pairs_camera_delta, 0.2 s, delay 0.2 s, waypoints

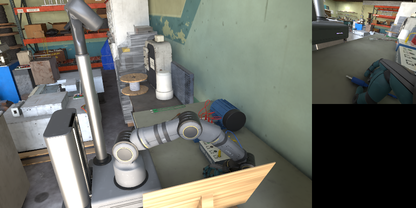R 238 360 1021, -49 86 16, -37 -36 85, 18, tips 14 18 91, 14 61 92, 6 36 62. Base. Camera 764, -6 -91 -41

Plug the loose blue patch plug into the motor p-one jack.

position x=-1 y=+8 z=+3 rotation rx=-0.2 ry=-0.8 rz=-0.6 grip=+1 thumb thumb_x=+0 thumb_y=+0 thumb_z=+0 index index_x=+0 index_y=+0 index_z=+0 middle middle_x=+0 middle_y=+0 middle_z=+0 | base forward=+0 left=-1 turn_left=+0.0
